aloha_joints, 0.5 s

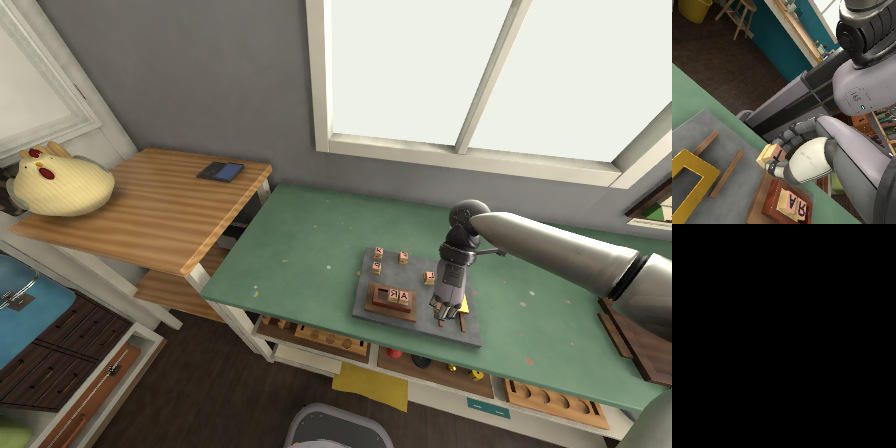R joints 115 45 58 99 -45 -97 -128, 388 -152 100, 1 0 -100, -99 13 -1, 17, tips 13 24 104, 20 54 105, 5 54 105, -8 34 50. Torso joints 700. Base. Camera 129 18 574, 67 17 -72, 25 -97 0
[2.009, 0.785, 1.010, 1.732, -0.789, -1.684, -2.227, 0.21, 0.013, 0.024, 0.104, 0.020, 0.054, 0.105, 0.005, 0.054, 0.105, -0.008, 0.034, 0.050, 0.700, 0.000, 0.000, 0.000]

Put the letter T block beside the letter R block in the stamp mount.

[2.017, 0.776, 1.016, 1.726, -0.776, -1.696, -2.224, 0.03, 0.014, 0.041, 0.099, 0.019, 0.045, 0.103, 0.005, 0.045, 0.102, -0.008, 0.035, 0.048, 0.700, 0.000, 0.000, 0.000]
